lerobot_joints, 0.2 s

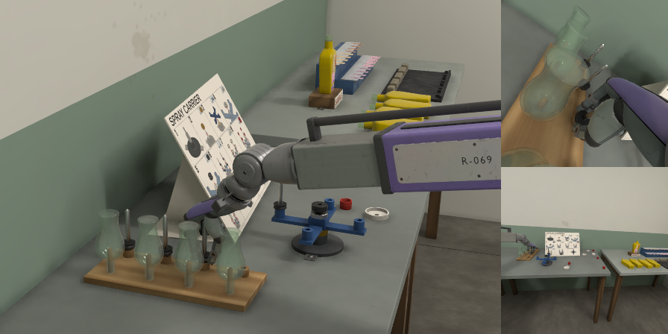R joints 16 75 137 -4 -39 6, 735 -185 44, 0 0 -100, 94 -33 0, 21, tips 15 28 122, 24 62 123, 6 65 123, -8 30 72, -16 30 63. Torso joints 701. Base. Camera 240 1141 720, 27 -90 -33, -95 -30 2
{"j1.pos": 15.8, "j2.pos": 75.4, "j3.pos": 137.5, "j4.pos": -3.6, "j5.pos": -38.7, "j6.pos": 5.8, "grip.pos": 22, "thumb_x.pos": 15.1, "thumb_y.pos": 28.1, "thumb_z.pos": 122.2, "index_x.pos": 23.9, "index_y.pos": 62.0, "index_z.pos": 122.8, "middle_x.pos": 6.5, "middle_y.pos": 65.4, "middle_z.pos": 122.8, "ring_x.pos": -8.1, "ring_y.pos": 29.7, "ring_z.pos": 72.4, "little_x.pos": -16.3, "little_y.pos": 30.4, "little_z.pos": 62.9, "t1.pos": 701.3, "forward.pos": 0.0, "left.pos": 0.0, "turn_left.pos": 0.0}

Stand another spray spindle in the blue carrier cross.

{"j1.pos": 15.8, "j2.pos": 75.5, "j3.pos": 136.7, "j4.pos": -3.6, "j5.pos": -38.8, "j6.pos": 5.8, "grip.pos": 6, "thumb_x.pos": 16.1, "thumb_y.pos": 40.6, "thumb_z.pos": 118.2, "index_x.pos": 22.8, "index_y.pos": 55.9, "index_z.pos": 121.9, "middle_x.pos": 6.5, "middle_y.pos": 59.9, "middle_z.pos": 121.0, "ring_x.pos": -8.2, "ring_y.pos": 28.7, "ring_z.pos": 68.4, "little_x.pos": -15.4, "little_y.pos": 29.7, "little_z.pos": 60.2, "t1.pos": 701.3, "forward.pos": 0.0, "left.pos": 0.0, "turn_left.pos": 0.0}
